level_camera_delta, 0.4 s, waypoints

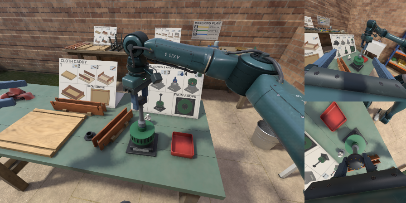R -45 291 392, 0 100 0, -55 0 -83, 44. L -399 197 320, 89 7 46, 46 -2 -89, 110. Base. Camera 1339, 0 59 81, 100 0 0

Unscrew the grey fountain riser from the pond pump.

R500500498500499500514 L500500500 B499500500
